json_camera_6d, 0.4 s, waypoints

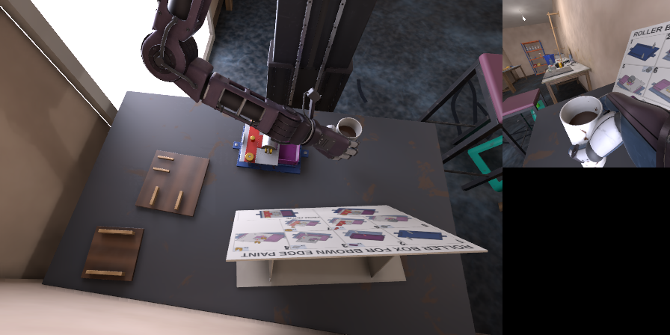R 242 -81 650, 58 -23 78, 68 66 -31, 47, tips 13 10 105, 18 68 105, 3 70 105, -11 69 102, -23 65 92. Base. Camera 694, -1 -42 -91
{"arm": {"position": [0.242, -0.081, 0.650], "rotation": [0.445, -0.711, -0.545, 0.681, 0.663, -0.309], "gripper": 0.047, "thumb": [0.013, 0.010, 0.105], "index": [0.018, 0.068, 0.105], "middle": [0.003, 0.070, 0.105], "ring": [-0.011, 0.069, 0.102], "little": [-0.023, 0.065, 0.092]}, "base": [0.000, 0.000, 0.000]}

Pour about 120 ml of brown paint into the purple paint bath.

{"arm": {"position": [0.162, -0.062, 0.646], "rotation": [0.410, -0.757, -0.509, 0.753, 0.596, -0.279], "gripper": 0.032, "thumb": [0.013, 0.023, 0.103], "index": [0.018, 0.062, 0.105], "middle": [0.004, 0.064, 0.104], "ring": [-0.010, 0.066, 0.102], "little": [-0.023, 0.065, 0.092]}, "base": [0.000, 0.000, 0.000]}
